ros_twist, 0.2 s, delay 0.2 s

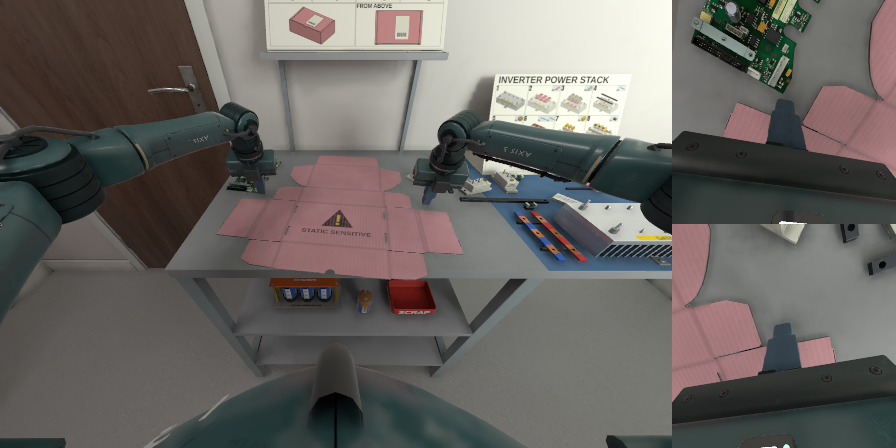R 609 -247 827, 27 -4 -96, -16 -99 0, 0. L 659 214 828, 26 6 -96, 12 -99 -3, 0. Base. Head 0 42. Camera 112 0 1183, 74 0 -67, 0 -100 0

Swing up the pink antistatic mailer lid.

right_twist: {linear: {x: 0.001, y: 0.001, z: -0.027}, angular: {x: 0.00, y: 0.00, z: 0.00}}
right_gripper: {position: 0.000}
left_twist: {linear: {x: 0.001, y: 0.000, z: -0.026}, angular: {x: 0.00, y: 0.00, z: 0.00}}
left_gripper: {position: 0.000}
cmd_vel: {linear: {x: 0.000, y: 0.000}, angular: {z: 0.00}}
head: {pan: 0.00, tilt: 0.00}
